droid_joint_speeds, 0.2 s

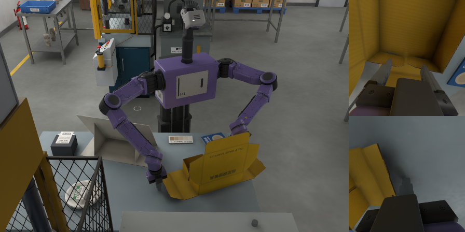R joints 99 62 47 98 -68 -60 49, 467 -341 845, 1 10 -99, -3 -99 -10, 0. L joints 96 29 63 98 -67 -77 -2, 478 95 905, 0 1 -100, -100 3 0, 79. Torso joints 824. Base. Camera 1502 -722 2047, -75 34 -56, 40 92 1

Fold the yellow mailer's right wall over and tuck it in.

[-0.02, -0.04, 0.01, -0.04, 0.02, 0.02, -0.01, 0.99, 0.00, 0.00, 0.00, 0.00, 0.00, 0.00, 0.00, 0.15, 0.000, 0.000, 0.000, 0.00]
